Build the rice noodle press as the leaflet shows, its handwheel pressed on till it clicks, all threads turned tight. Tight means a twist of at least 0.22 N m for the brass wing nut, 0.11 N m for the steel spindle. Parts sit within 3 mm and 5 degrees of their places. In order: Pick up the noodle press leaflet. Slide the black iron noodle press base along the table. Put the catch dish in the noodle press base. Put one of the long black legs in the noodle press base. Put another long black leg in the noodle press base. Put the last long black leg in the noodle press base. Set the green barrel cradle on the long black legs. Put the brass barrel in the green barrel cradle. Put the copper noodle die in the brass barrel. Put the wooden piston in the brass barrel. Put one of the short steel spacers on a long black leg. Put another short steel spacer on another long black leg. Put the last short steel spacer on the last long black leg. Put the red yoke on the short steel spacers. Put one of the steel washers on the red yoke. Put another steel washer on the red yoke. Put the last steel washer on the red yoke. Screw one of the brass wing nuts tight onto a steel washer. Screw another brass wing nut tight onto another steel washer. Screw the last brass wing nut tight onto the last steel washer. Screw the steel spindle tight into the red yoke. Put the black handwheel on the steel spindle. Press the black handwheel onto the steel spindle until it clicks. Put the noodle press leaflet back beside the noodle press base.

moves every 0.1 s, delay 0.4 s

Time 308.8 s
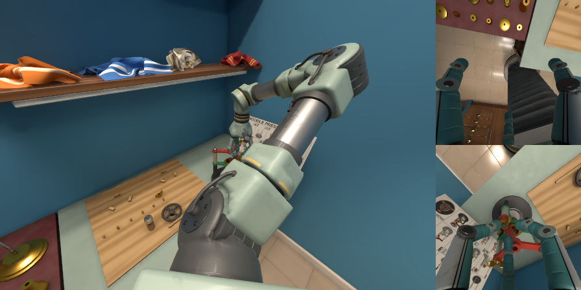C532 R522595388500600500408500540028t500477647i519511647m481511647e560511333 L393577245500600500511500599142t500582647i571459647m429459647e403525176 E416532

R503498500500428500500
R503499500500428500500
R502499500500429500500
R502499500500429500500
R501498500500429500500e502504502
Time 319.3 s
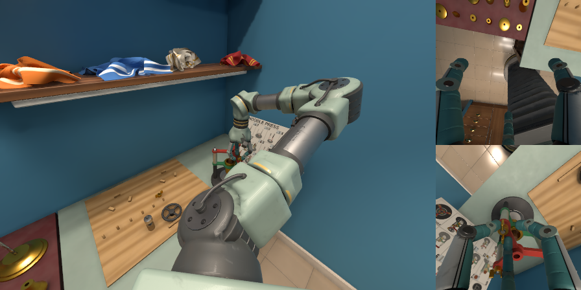C532 R522601388500600500415500552029t500478647i519512646m480511647e566525335 L393577245500600500511500599142t500582647i571459647m429459647e403525176 E416532

hold
hold
R501492497500485500500m501500499
R501486496500469500500
R502482494500450500500m500501500
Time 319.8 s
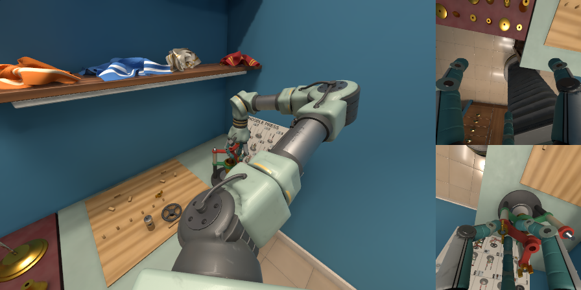C532 R521601389500600500445500584029t500478646i519512646m480511647e566526336 L393577245500600500511500599142t500582647i571459647m429459647e403525176 E416532

R503483493500439500500e499489494
R505489493500432500500t500499501e501493494
R507494494500429501500e502497495
R507498496500428501500e501496496
R508499497500428500500e500496497
